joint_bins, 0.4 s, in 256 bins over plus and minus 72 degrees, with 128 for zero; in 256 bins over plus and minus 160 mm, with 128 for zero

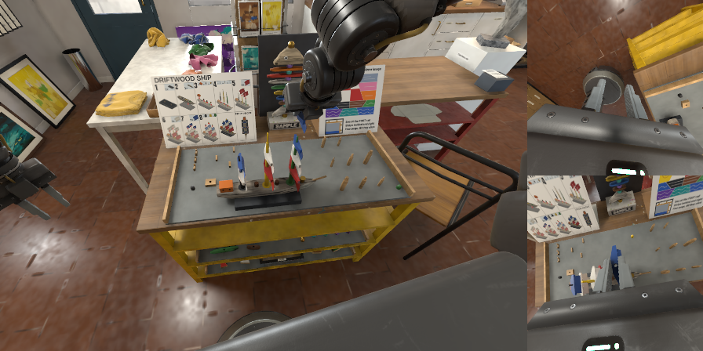R joints 132 27 -120 127 -71 -14 12, 557 -231 1156, 64 -10 -76, -13 -99 3, 13. L joints 113 47 -126 87 -74 24 -11, 526 423 1001, -11 -9 -99, 67 -74 -1, 35. Torso joints 764. Base. Camera 125 -19 1456, 62 -16 -76, -26 -97 0

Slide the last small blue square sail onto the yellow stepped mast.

133 107 126 136 132 131 154 1 128 128 128 128 128 128 128 81 128 128 128 128
